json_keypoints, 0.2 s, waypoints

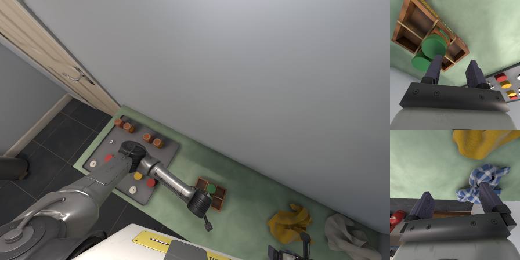R 50 -400 171, 0 0 -100, 0 -100 0, 94. L 158 -19 124, 0 0 -100, -44 90 0, 53. Base. Head 15 69. Camera 214 14 883, 35 9 -93, 26 -97 0
{"right": {"points": [49.8, -400.2, 290.6, 50.2, -343.0, 170.7, 50.2, -457.0, 170.5]}, "left": {"points": [157.6, -19.2, 243.6, 141.7, 13.6, 123.5, 174.1, -52.1, 123.6]}, "base": [0.0, 0.0, 0.000], "head": [0.262, 1.199]}

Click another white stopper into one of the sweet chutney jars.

{"right": {"points": [49.7, -399.7, 290.7, 50.1, -342.6, 170.8, 50.0, -456.6, 170.6]}, "left": {"points": [148.0, 39.6, 239.4, 129.4, 56.3, 119.4, 166.9, 23.0, 119.4]}, "base": [0.0, -0.1, 0.000], "head": [0.263, 1.199]}
